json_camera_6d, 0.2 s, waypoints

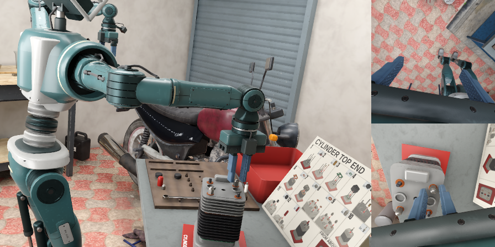R 134 138 1030, -11 96 25, 93 1 36, 24. L -358 -299 1806, -12 96 26, 56 28 -78, 110. Base. Camera 592, 12 -96 -26
{"right": {"position": [0.134, 0.138, 1.030], "rotation": [-0.339, -0.277, 0.899, 0.935, 0.012, 0.356], "gripper": 0.024}, "left": {"position": [-0.358, -0.299, 1.806], "rotation": [0.819, -0.056, 0.571, 0.562, 0.277, -0.779], "gripper": 0.110}, "base": [0.000, 0.000, 0.000]}

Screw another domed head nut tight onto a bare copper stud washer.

{"right": {"position": [0.126, 0.115, 1.034], "rotation": [-0.450, -0.277, 0.849, 0.886, -0.022, 0.462], "gripper": 0.024}, "left": {"position": [-0.358, -0.300, 1.806], "rotation": [0.819, -0.056, 0.571, 0.562, 0.277, -0.779], "gripper": 0.110}, "base": [0.000, 0.000, 0.000]}
